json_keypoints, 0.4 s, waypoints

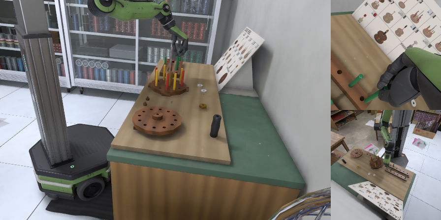R 477 -354 879, -7 -6 -100, 88 -47 -3, 0, tips 15 39 124, 24 53 126, 6 53 125, -10 42 56. Base. Camera -275 -1229 1169, 55 69 -48, 80 -59 7
{"arm": {"points": [485.7, -346.3, 998.3, 468.6, -348.9, 879.1, 486.3, -358.2, 878.5], "thumb": [15.4, 38.7, 123.6], "index": [24.5, 53.1, 125.5], "middle": [5.6, 53.3, 125.0], "ring": [-10.5, 42.3, 56.5]}, "base": [0.0, 0.0, 0.000]}

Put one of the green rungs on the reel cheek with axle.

{"arm": {"points": [440.4, -404.9, 1008.2, 424.7, -406.1, 888.8, 439.9, -419.1, 888.6], "thumb": [16.2, 45.5, 121.1], "index": [23.1, 49.0, 124.1], "middle": [5.9, 50.5, 123.5], "ring": [-10.5, 42.3, 56.1]}}
